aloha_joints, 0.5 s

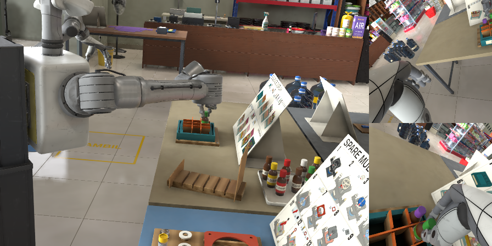R joints 86 24 -82 80 52 -68 78, 769 66 100, 2 0 -100, 100 9 2, 6, tips 16 35 134, 17 66 136, 7 48 68, -11 47 60. L joints 1 73 34 133 78 -97 33, 453 500 246, 0 0 -100, -100 0 0, 104, tips 9 10 133, 25 -112 135, 7 -113 135, -11 -113 131. Torso joints 631. Base. Camera -430 -1271 655, 60 74 -32, 79 -61 7
[0.023, 1.277, 0.601, 2.320, 1.362, -1.701, 0.571, 1.00, 0.009, 0.010, 0.133, 0.025, -0.112, 0.135, 0.007, -0.113, 0.135, -0.011, -0.113, 0.131, 1.502, 0.422, -1.435, 1.397, 0.909, -1.185, 1.360, 0.06, 0.016, 0.035, 0.134, 0.017, 0.066, 0.136, 0.007, 0.048, 0.068, -0.011, 0.047, 0.060, 0.631, 0.000, 0.000, 0.000]

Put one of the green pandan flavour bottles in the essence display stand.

[0.023, 1.277, 0.601, 2.320, 1.362, -1.701, 0.571, 1.00, 0.009, 0.010, 0.133, 0.025, -0.112, 0.135, 0.007, -0.113, 0.135, -0.011, -0.113, 0.131, 1.475, 0.411, -1.443, 1.383, 0.881, -1.167, 1.367, 0.07, 0.016, 0.034, 0.135, 0.017, 0.068, 0.136, 0.007, 0.048, 0.069, -0.011, 0.047, 0.060, 0.631, 0.000, 0.000, 0.000]
